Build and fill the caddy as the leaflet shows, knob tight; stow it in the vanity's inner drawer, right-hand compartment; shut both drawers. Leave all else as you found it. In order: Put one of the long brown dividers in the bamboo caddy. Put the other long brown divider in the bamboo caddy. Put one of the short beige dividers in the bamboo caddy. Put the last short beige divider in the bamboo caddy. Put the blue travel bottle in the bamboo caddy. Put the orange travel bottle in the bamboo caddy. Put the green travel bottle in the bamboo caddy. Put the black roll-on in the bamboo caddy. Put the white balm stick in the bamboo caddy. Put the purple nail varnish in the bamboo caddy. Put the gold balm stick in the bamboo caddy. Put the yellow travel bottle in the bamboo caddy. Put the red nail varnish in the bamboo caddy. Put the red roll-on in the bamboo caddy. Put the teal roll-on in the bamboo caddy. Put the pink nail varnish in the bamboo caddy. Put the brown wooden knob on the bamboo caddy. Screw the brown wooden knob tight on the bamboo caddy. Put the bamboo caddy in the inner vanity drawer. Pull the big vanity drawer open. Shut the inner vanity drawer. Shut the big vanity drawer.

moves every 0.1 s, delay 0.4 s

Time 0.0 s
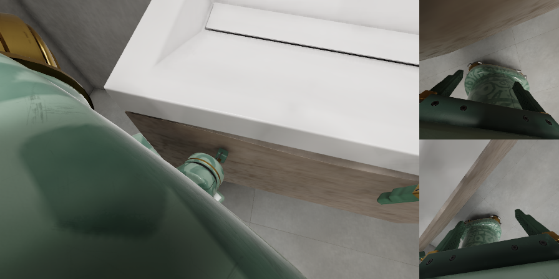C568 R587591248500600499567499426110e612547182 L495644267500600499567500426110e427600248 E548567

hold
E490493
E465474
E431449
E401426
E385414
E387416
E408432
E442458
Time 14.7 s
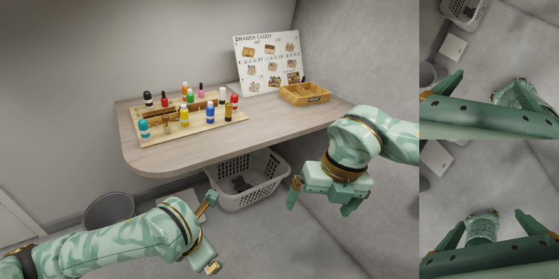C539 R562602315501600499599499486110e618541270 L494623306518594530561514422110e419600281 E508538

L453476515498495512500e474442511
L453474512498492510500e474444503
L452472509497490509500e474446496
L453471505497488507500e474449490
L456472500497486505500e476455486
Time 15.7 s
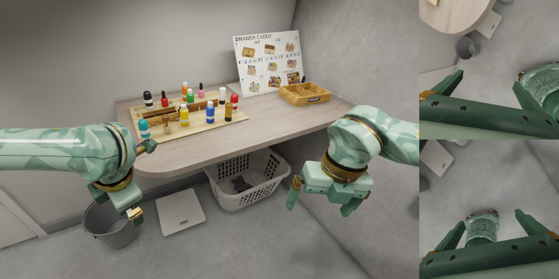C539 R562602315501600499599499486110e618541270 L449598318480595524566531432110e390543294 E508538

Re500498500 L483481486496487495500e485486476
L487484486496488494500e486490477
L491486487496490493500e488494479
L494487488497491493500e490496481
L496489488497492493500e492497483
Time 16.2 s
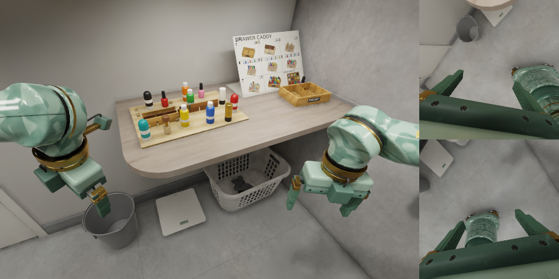C539 R562603315501600499599499486110e618541270 L434586313481597511584522450110e379529280 E508538

L498491490497494494500
L499493491498495495500
L500494493498496496500
L500495495498497496500e497500493
L500496496499498497500e498499494
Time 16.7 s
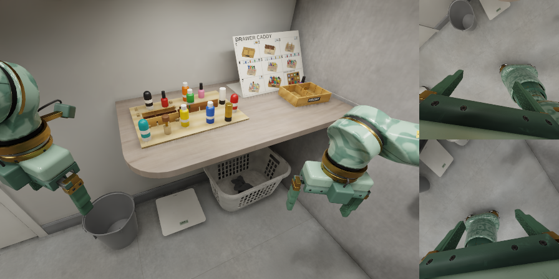C539 R562603315501600499599499486110e618541270 L430579306493600503593508464110e372525269 E508538

hold
hold
hold
hold
R499500499500501501500
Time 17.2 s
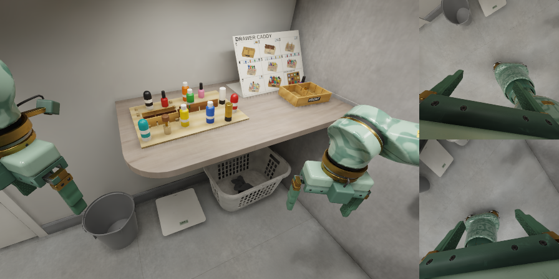C539 R562602315501600499599499486110e618541270 L430576303500600500595500470110e370526264 E508538

R497500498500501502500
R494499497499502503500
R491499496499503505500e501498499
R488499495498505507500e502496498
R485498494497506509500e502496498
R482496493496508511500e502497497
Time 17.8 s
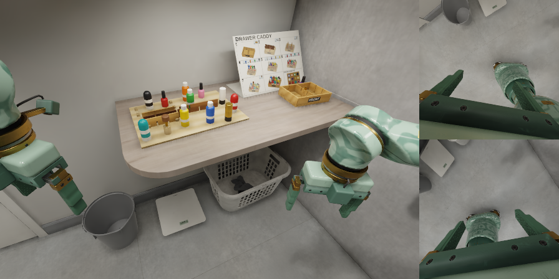C539 R561602314499600499599501485110e618541270 L430576303500600500595500470110e370526264 E508538

R479495492496510513500e503497496
R476493491495511515500e503497496
R473490491493513516500e503497497
R471486492492515518500e503496496
R469483493490518519500e504496495
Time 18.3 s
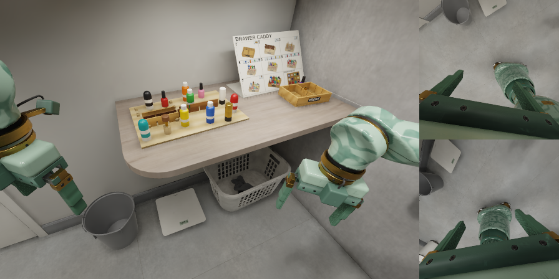C539 R553602312482598495595516473110e619540269 L430576303500600500595500470110e370526264 E508538

R468479495488521521500e503496495
R468475498486523522500e504497495
R470471502484525522500e505497494
R472467507481528523500e503496495
R476464512479530524500e504494493
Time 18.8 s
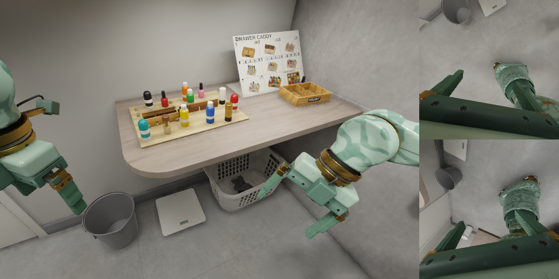C539 R538595307451586491574536444110e620537267 L430576303500600500595500470110e370526264 E508538

R481463518476532525500e505495493
R488464524474534525500e505498493
R495466531472536525500e505496492
R504468535470537526500e505496492
R513474538468538526500e505497492
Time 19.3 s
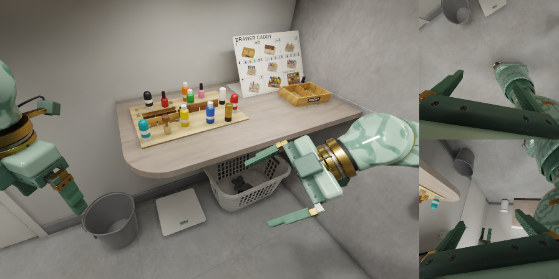C539 R523578311418557501519530406110e622535265 L430576303500600500595500470110e370526264 E508538

R522481540466539526500e506498491
R529484538465539527500
R534487533463539529500
R537489528462539530500
R538494520462538531500e504492490
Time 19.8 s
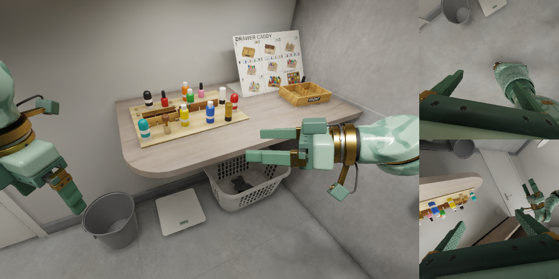C539 R524562329412527540453468417110e624532260 L430576303500600500595500470110e370526264 E508538

R539500512463538532500e505494489
R539507504464537531500
R538511496466536529500
R535517488466536528500
R532519481467536526500
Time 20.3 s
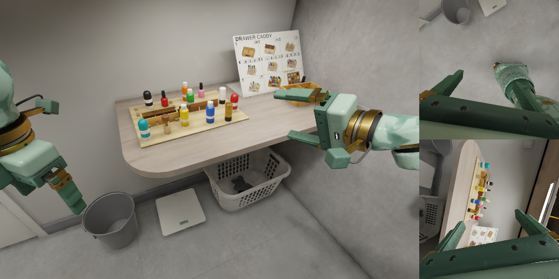C539 R543557345442528576459409502110e627527255 L430576303500600500595500470110e370526264 E508538

R528520473469535523500
R524520467470533520500
R520520462471532517500
R517518460473530514500
R514515458474528511500
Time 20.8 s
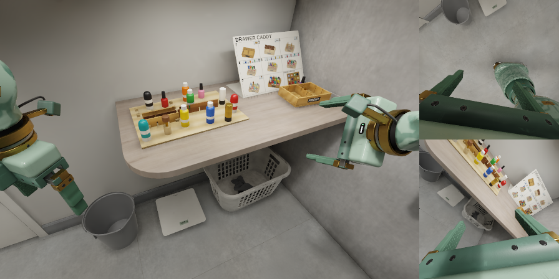C539 R562565340474557578532429563110e629525249 L430576303500600500595500470110e370526264 E508538

R511511456476527509500
R509509456478524507500e500497494
R507506458479522505500e502499494
R506504460480519503500e502499495
R505501463483517502500
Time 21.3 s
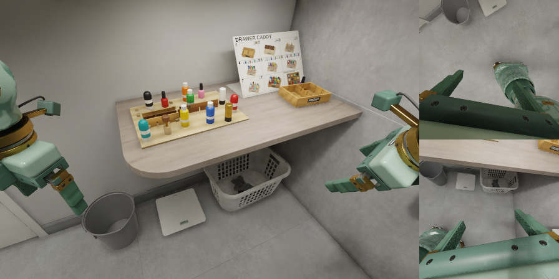C539 R572575319491586551581477553110e631522244 L430576303500600500595500470110e370526264 E508538

R504500466485515501500
R503499470486512500500e500496497
R502498474488510500500e500499498
R502498479490509499500e500498499
R502498483492507499500e501499498
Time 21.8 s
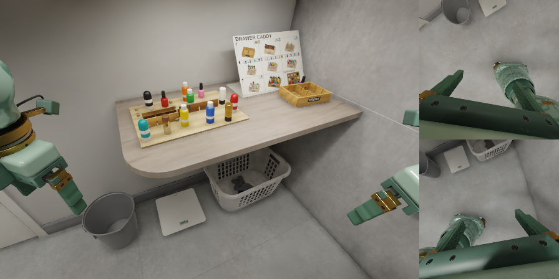C539 R575577298497598521597498523110e632520240 L430576303500600500595500470110e370526264 E508538

R501498486494505499500
R501499490496503499500
R500499495
R500499498499501500500
hold
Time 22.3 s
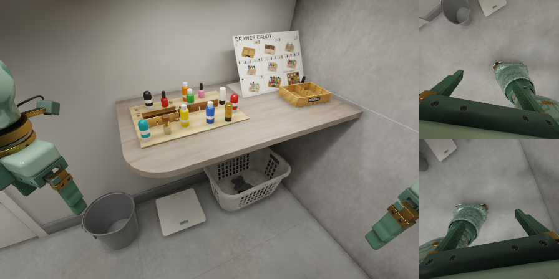C539 R576576286499600503600500507110e632519238 L430576303500600500595500470110e370526264 E508538

hold
hold
B501499502
B503496506
B506493510
B508491514
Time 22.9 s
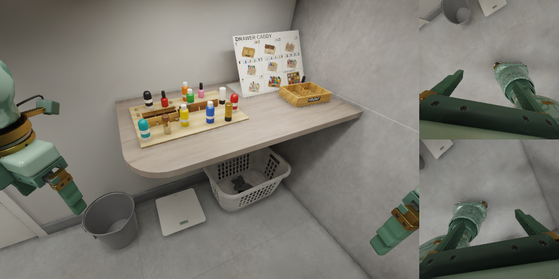C539 R577576284500600500600500504110e632519237 L430576303500600500595500470110e370526264 E508538

B510488518
B512486522
B515483525
B517481529
B519479533
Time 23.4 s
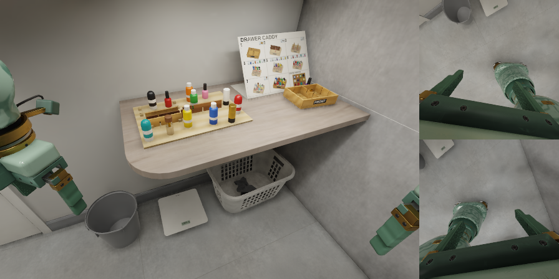C539 R577576284500600500600500504110e632519236 L430576303500600500595500470110e369526264 E508538

B520477536
B523474539
B524473541
B526471544
B527470546
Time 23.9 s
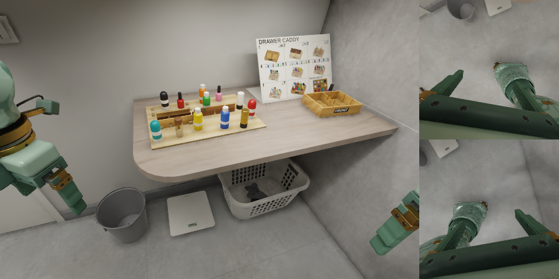C539 R577576284500600500600500504110e631519235 L430576303500600500595500470110e369526265 E508538

B529469549
B530468550
B530467552
B530466552
B532465554
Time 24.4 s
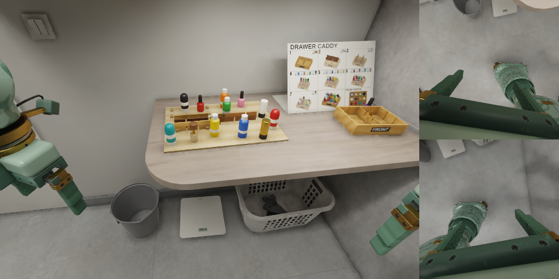C539 R577576284500600500600500504110e631519234 L430576303500600500595500470110e369526265 E508538

B533465555
B532465554
B532465554
B532466553
B531466553
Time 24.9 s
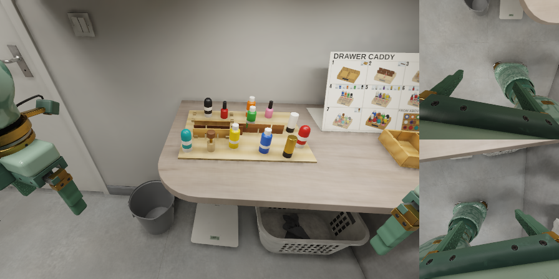C539 R577576284500600500600500504110e630519233 L430576303500600500595500470110e369526265 E508538

B530467552
B530468550
B529469548
B527470547
B525471544
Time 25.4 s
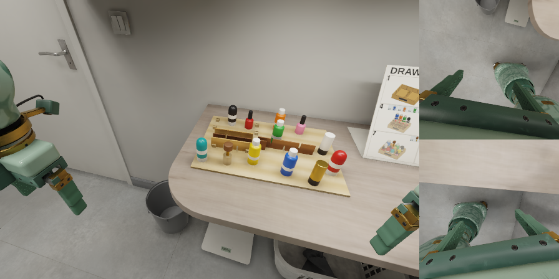C539 R577576284500600500600500504110e630519233 L430576303500600500595500470110e369526265 E508538

B524473542
B523475539
B521476536
B519478532
B517481529
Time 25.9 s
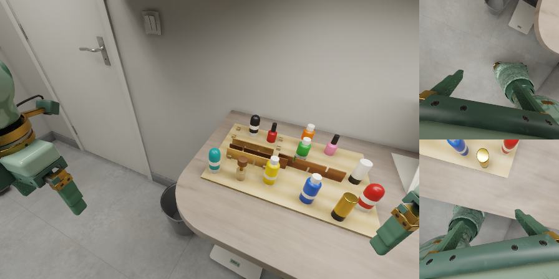C539 R577576284500600500600500504110e631519234 L430576303500600500595500470110e369526265 E508538

B515484525
B512486522
B510488518
B508491514
B505494509
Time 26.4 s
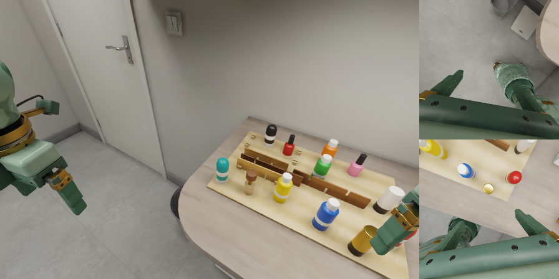C539 R577576284500600500600500504110e631519235 L430576303500600500595500470110e369526264 E508538

B503496505
hold
hold
hold
hold
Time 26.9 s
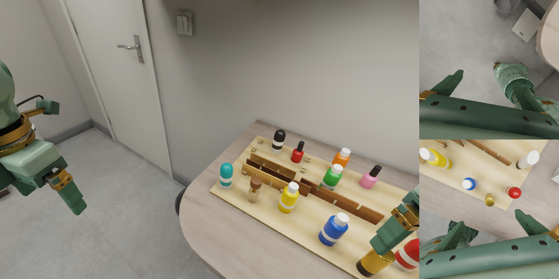C539 R577576284500600500600500504110e632519237 L430576303500600500595500470110e369526264 E508538

E488500
E463502
E429505
E396507
E372509
E361509
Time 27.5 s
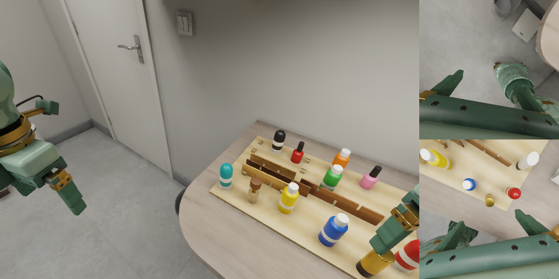C539 R576576284500600500600500505110e632519238 L430576302500600500596500471110e369526263 E507538

E363509
E378508
E406506
E442504
hold
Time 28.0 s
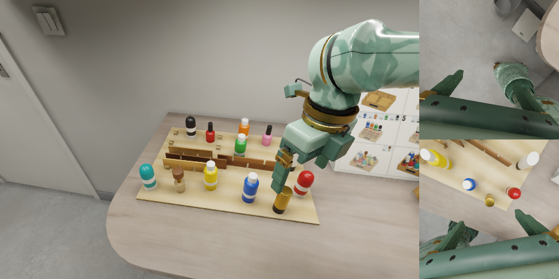C541 R537575316500600500583500555110e608518305 L402575256500600500597500524110e370525191 E477540

hold
hold
hold
hold
hold
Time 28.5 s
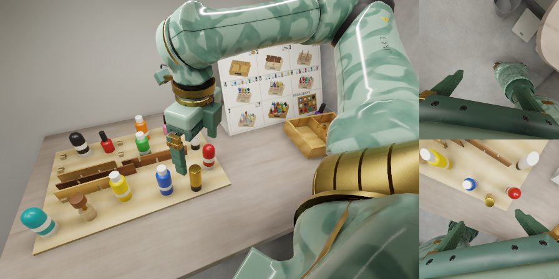C542 R493574323500600500548500588110e561517346 L401574208500600500575500566110e403525136 E449542

R494500506500494500460
R487500512500489500460
R483500516500485500460
R481499518500483500460
R480499519500482500471
R480500519500482500500
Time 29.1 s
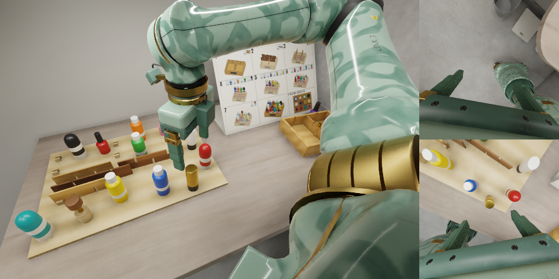C543 R490574325500600500542500591077e559517347 L401574207500600500575500567110e404525135 E448542

R480500519500482501500
R481499519500483501500
R481499519500483501500
R480500518500482501500
R480501518501482500500
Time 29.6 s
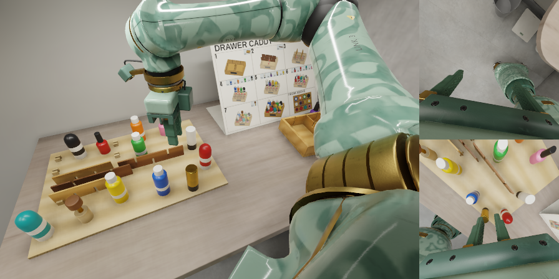C543 R479574335501600500511500599023e551518349 L401574207500600500575500567110e404525134 E448542

R481503518501483500500
R483511516500485501500
R486520514500488501500
R492522508501493501500
R497519503
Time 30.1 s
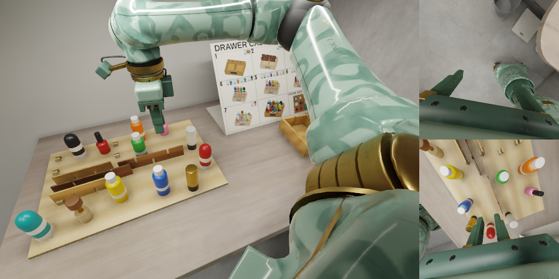C543 R468575345501600500477500597023e541520350 L401574207500600500575500567110e404525134 E448542

R500510500
R501503499500500500500
hold
hold
R501507500
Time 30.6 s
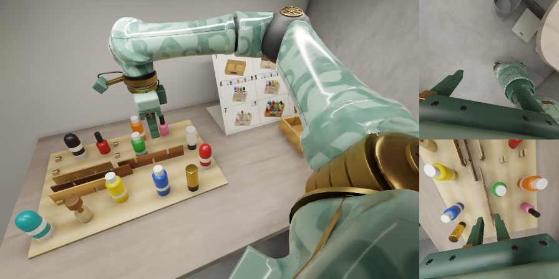C543 R463584350500600500463500593023e536526352 L401574207500600500575500567110e404525134 E448542

R501516501
R501525501
R500530501
R500530500e497510501
R501527499e499510501
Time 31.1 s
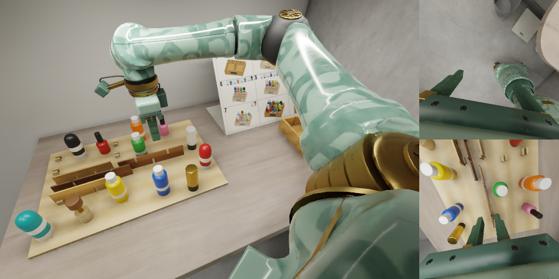C543 R463587350500600500463500593023e536527352 L401574207500600500575500567110e404525135 E448542

R501521499e499510501
R500515500
R500508500
hold
hold
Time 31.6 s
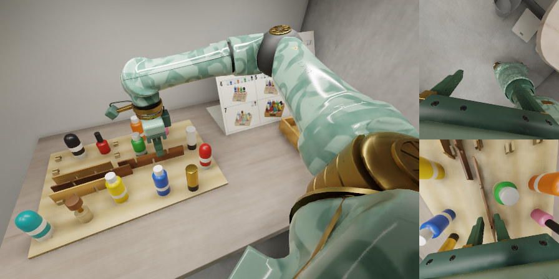C543 R464602350500600500463500593023e535533353 L401574207500600500575500567110e404525134 E448542

R501499500500501500476
hold
hold
hold
R500498499
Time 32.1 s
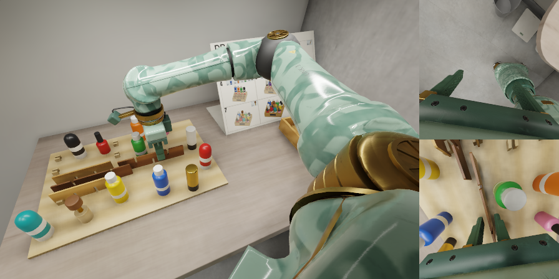C543 R464605350500600500463500593023e534535353 L401574207500600500575500567110e404525134 E448542

R500489499
R501478500
R506466502
R514459503
R529468507
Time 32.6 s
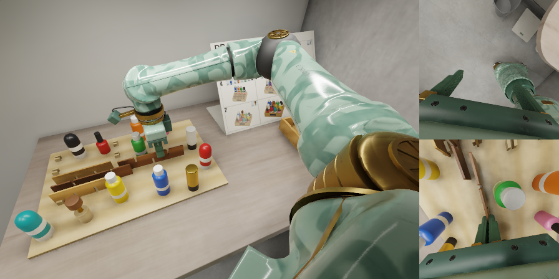C543 R464604350500600500464500593003e534535353 L401574207500600500575500567110e404525134 E448542

R544483512500501500500
R553494514
R555498515500501499500
R554500514500501499500
R554500514500501499500
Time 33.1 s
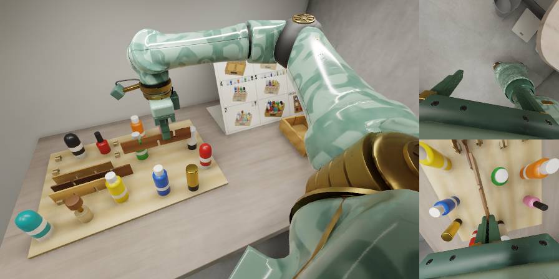C543 R473588353499600500464499593003e543529352 L401574207500600500575500567110e404525135 E448542

R555500514500502499500
R555500514
R555500514499501499500
R554500514
R555501515500501499500
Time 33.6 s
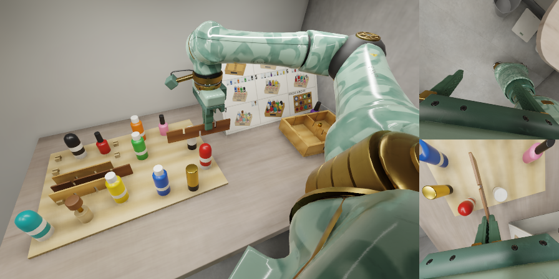C543 R501587360499600501466499594003e570535347 L401574207500600500575500567110e404525134 E448542

R554501515500502499500e528516474
R554500514e523518476
R554500514500501499500
R555500514
R555500514500502499500
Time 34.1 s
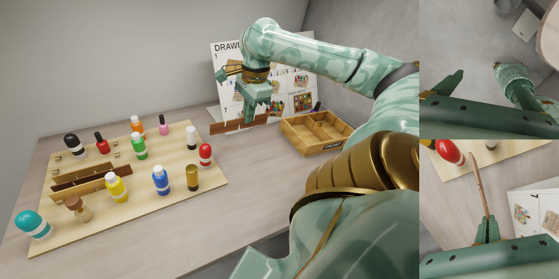C543 R530587368499600500468500595003e591543334 L401574207500600500575500567110e404525134 E448542

R555500514e511511483
R555500515
R555501515501501499500
R555501514501502499500
R552500513
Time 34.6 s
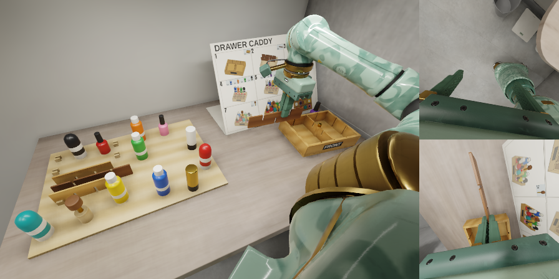C543 R559587376499600499471500596003e602551322 L401574207500600500575500567110e404525134 E448542

R549501512500501499500
R534507509e501498499
R519512505e501501498
R509509501e501502498
hold
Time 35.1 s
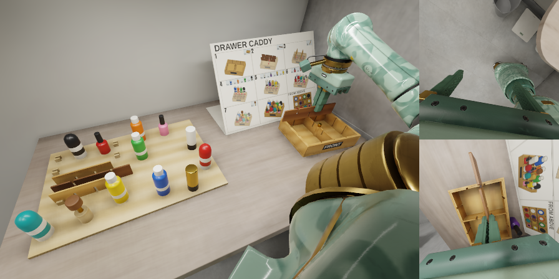C543 R587588384499600500473500596003e605554317 L401574207500600500575500567110e404525134 E448542

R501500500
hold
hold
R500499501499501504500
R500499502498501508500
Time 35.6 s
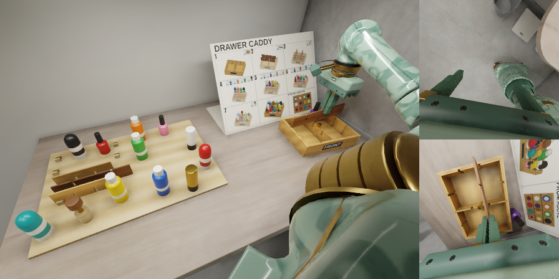C543 R595592386500600500473500596003e605555317 L401575207500600500575500567110e403525135 E448542

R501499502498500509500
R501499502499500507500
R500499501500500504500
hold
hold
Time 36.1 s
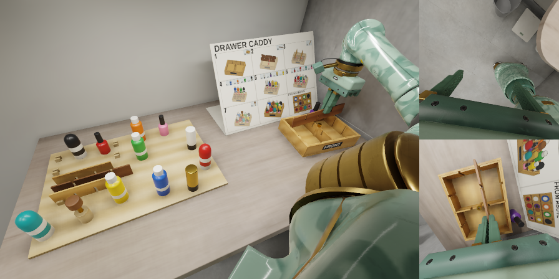C543 R595591387493600498474500597003e604554318 L401575207500600500575500567110e403525135 E448542

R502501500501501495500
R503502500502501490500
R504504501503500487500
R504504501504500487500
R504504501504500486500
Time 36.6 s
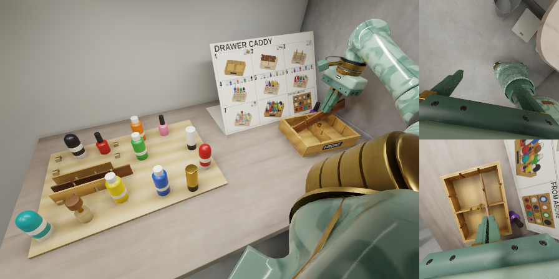C543 R595591387488599498474499596003e604554318 L401575207500600500575500567110e403525135 E448542

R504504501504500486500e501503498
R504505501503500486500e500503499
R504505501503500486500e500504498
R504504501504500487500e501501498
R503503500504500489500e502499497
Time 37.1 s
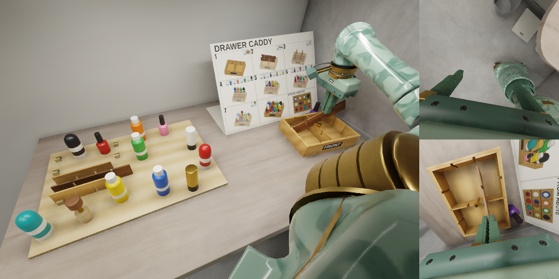C543 R596592388510599504474499597003e605554317 L401575207500600500575500567110e404525135 E448542

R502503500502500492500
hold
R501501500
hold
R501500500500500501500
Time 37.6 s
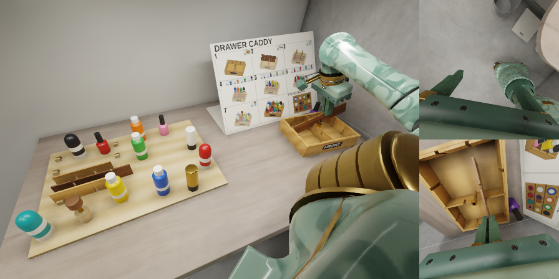C543 R598594388531595509474499596003e605555316 L401575207500600500575500567110e404525135 E448542

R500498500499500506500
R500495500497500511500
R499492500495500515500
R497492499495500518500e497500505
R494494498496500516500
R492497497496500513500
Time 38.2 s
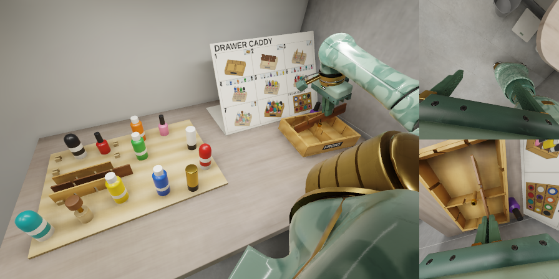C543 R598594388529595509474499597003e605555316 L401575207500600500575500567110e404525134 E448542

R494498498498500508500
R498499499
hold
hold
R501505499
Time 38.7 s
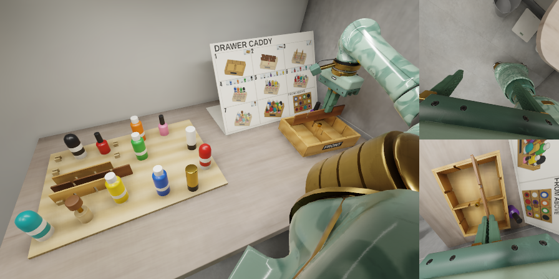C543 R596591387501600500474500597003e604554318 L401574207500600500575500567110e404525134 E448542

R501510499
R501511499
R500509500
R500505500
hold
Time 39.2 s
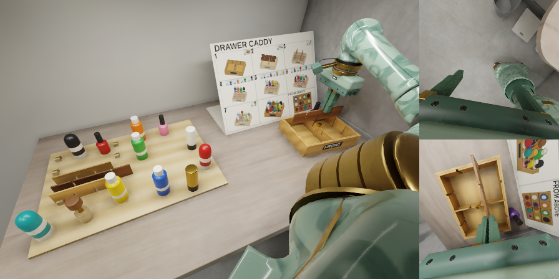C543 R595592387498600500474500597003e605554317 L401574207500600500575500567110e404525135 E448542

hold
hold
R500507500
R500514499e499508499
R501516499e498511500
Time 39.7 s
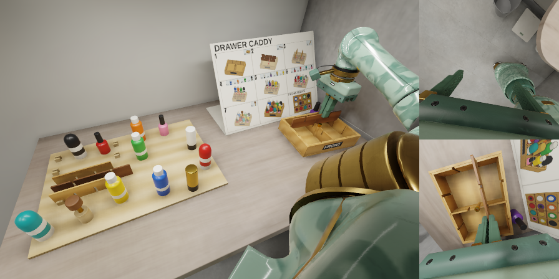C543 R595596387498600500474500597003e605556317 L401574207500600500575500567110e404525134 E448542

R501515500
R500512500
R500509499
hold
R501503499499500500500
